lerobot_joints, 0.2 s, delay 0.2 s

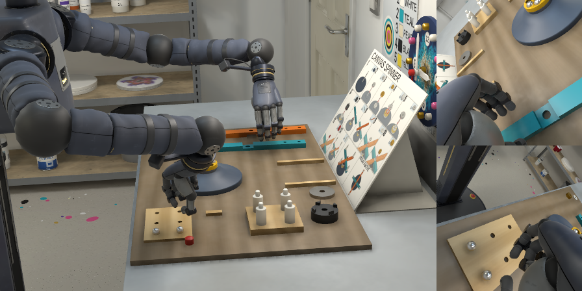R joints 76 75 -92 104 121 -77 -100, 384 -320 911, 3 2 -100, -50 87 0, 14, tips 17 27 106, 17 67 108, 6 44 74, -10 40 66, -21 39 59. L joints 64 30 -61 66 96 -76 -68, 607 140 908, 4 0 -100, 4 100 0, 40, tips 15 -19 124, 21 -74 126, 4 -74 125, -12 -75 122, -27 -77 109. Torso joints 710. Base. Camera 409 -1687 1569, 4 93 -35, 100 -6 -4
{"right_j1.pos": 76.0, "right_j2.pos": 74.8, "right_j3.pos": -91.8, "right_j4.pos": 103.7, "right_j5.pos": 120.8, "right_j6.pos": -77.3, "right_j7.pos": -100.0, "right_grip.pos": 14, "right_thumb_x.pos": 16.7, "right_thumb_y.pos": 26.8, "right_thumb_z.pos": 106.2, "right_index_x.pos": 17.2, "right_index_y.pos": 67.1, "right_index_z.pos": 108.0, "right_middle_x.pos": 6.1, "right_middle_y.pos": 43.5, "right_middle_z.pos": 73.9, "right_ring_x.pos": -9.6, "right_ring_y.pos": 39.9, "right_ring_z.pos": 65.8, "right_little_x.pos": -21.3, "right_little_y.pos": 39.4, "right_little_z.pos": 59.3, "left_j1.pos": 64.0, "left_j2.pos": 30.4, "left_j3.pos": -60.7, "left_j4.pos": 65.7, "left_j5.pos": 96.0, "left_j6.pos": -76.3, "left_j7.pos": -67.5, "left_grip.pos": 42, "left_thumb_x.pos": 15.2, "left_thumb_y.pos": -19.4, "left_thumb_z.pos": 124.3, "left_index_x.pos": 20.9, "left_index_y.pos": -74.2, "left_index_z.pos": 125.5, "left_middle_x.pos": 4.1, "left_middle_y.pos": -74.3, "left_middle_z.pos": 125.1, "left_ring_x.pos": -12.4, "left_ring_y.pos": -75.2, "left_ring_z.pos": 121.7, "left_little_x.pos": -27.5, "left_little_y.pos": -76.8, "left_little_z.pos": 109.3, "t1.pos": 709.7, "forward.pos": 0.0, "left.pos": 0.0, "turn_left.pos": 0.0}

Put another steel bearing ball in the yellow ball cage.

{"right_j1.pos": 74.0, "right_j2.pos": 73.8, "right_j3.pos": -92.7, "right_j4.pos": 100.4, "right_j5.pos": 119.9, "right_j6.pos": -78.5, "right_j7.pos": -102.4, "right_grip.pos": 14, "right_thumb_x.pos": 16.7, "right_thumb_y.pos": 26.8, "right_thumb_z.pos": 106.2, "right_index_x.pos": 17.0, "right_index_y.pos": 67.1, "right_index_z.pos": 107.9, "right_middle_x.pos": 6.5, "right_middle_y.pos": 43.6, "right_middle_z.pos": 74.1, "right_ring_x.pos": -9.6, "right_ring_y.pos": 40.0, "right_ring_z.pos": 65.9, "right_little_x.pos": -21.1, "right_little_y.pos": 39.3, "right_little_z.pos": 59.1, "left_j1.pos": 64.1, "left_j2.pos": 30.3, "left_j3.pos": -60.7, "left_j4.pos": 65.6, "left_j5.pos": 96.0, "left_j6.pos": -76.4, "left_j7.pos": -67.6, "left_grip.pos": 42, "left_thumb_x.pos": 15.3, "left_thumb_y.pos": -19.0, "left_thumb_z.pos": 124.3, "left_index_x.pos": 20.9, "left_index_y.pos": -74.8, "left_index_z.pos": 125.7, "left_middle_x.pos": 4.1, "left_middle_y.pos": -74.8, "left_middle_z.pos": 125.2, "left_ring_x.pos": -12.4, "left_ring_y.pos": -75.0, "left_ring_z.pos": 121.7, "left_little_x.pos": -27.4, "left_little_y.pos": -76.6, "left_little_z.pos": 109.3, "t1.pos": 709.7, "forward.pos": 0.0, "left.pos": 0.0, "turn_left.pos": 0.0}
